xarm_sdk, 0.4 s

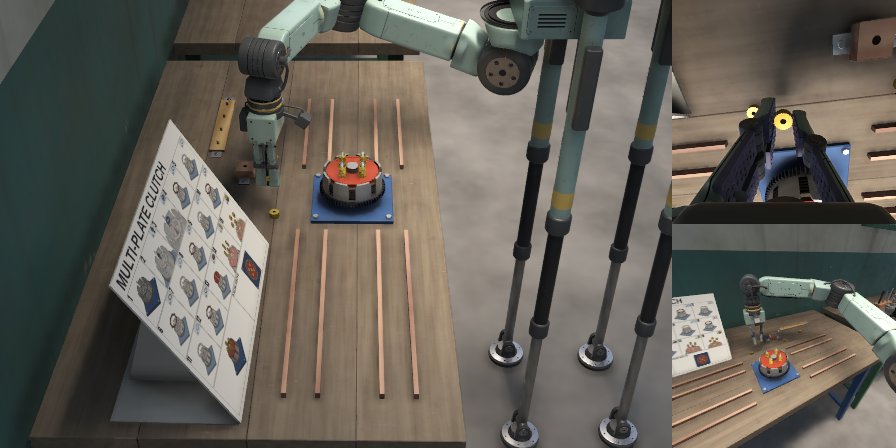R 704 254 72, 0 0 -100, -13 -99 0, 17. Base. Camera 535 1714 1052, 2 -80 -60, -100 -2 -1
arm.set_servo_cartesian([704.0, 254.1, 71.6, -180.0, -0.1, -7.4])
arm.set_gripper_position(118)
base.move(0.0, 0.0, 0.0)

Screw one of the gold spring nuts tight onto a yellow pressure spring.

arm.set_servo_cartesian([622.9, 260.0, 126.8, -180.3, 0.1, 33.4])
arm.set_gripper_position(62)
base.move(-0.1, 0.0, 0.0)
